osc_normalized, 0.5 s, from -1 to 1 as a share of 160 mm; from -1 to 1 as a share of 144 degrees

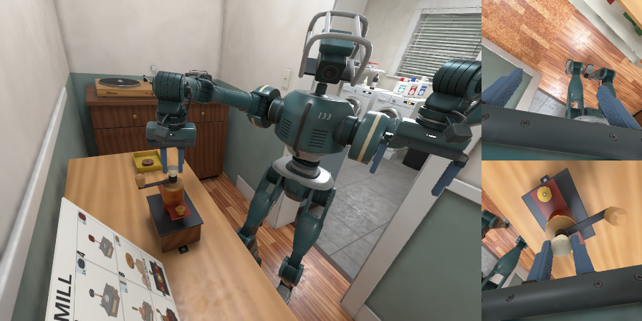R 583 -179 216, -1 -1 -100, 77 -63 0, 28. L 357 312 316, 0 0 -100, 0 -100 0, 110. Base. Camera 912 220 529, -76 -45 -47, -56 82 13

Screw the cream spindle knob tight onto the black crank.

[0.003, 0.001, -0.002, -0.003, -0.004, -0.442, 0.68, 0.000, 0.000, 0.000, 0.000, 0.000, 0.000, -1.00, 0.000, 0.000, 0.000]
